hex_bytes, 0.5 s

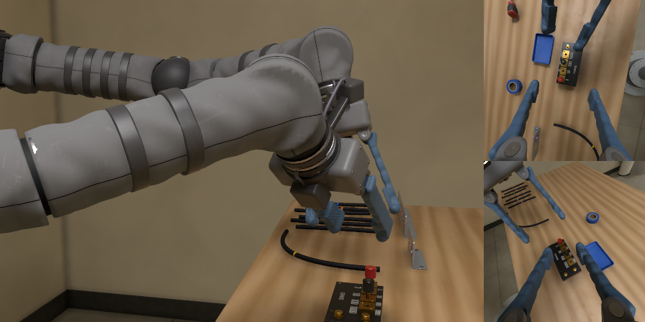R 148 175 662, 46 64 61, 80 -1 -60, 50. L 165 189 774, 13 94 -30, -94 21 27, 107. Camera 342, 0 14 99, 100 0 0

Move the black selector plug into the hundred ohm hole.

7F97FD7FF8008008009817FF7FF7F980080080022E
